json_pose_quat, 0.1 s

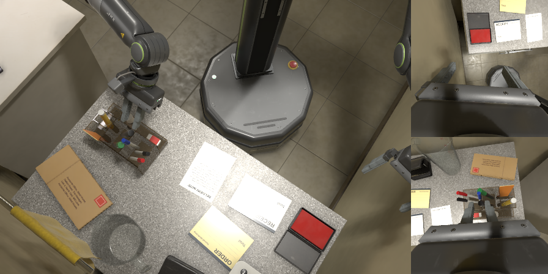R 359 -491 186, 41 -39 -82, -71 -70 -2, 25. L 631 71 218, 10 -38 -92, -82 -56 14, 110. Camera 723 -367 1106, -30 5 -95, 17 99 0
{"right": {"position": [0.359, -0.491, 0.186], "rotation": [0.104, 0.880, -0.370, 0.278], "gripper": 0.025}, "left": {"position": [0.631, 0.071, 0.218], "rotation": [0.147, 0.872, -0.447, 0.133], "gripper": 0.110}}

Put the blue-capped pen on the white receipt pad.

{"right": {"position": [0.365, -0.496, 0.176], "rotation": [0.108, 0.880, -0.369, 0.279]}, "left": {"position": [0.630, 0.071, 0.218], "rotation": [0.147, 0.872, -0.448, 0.134]}}
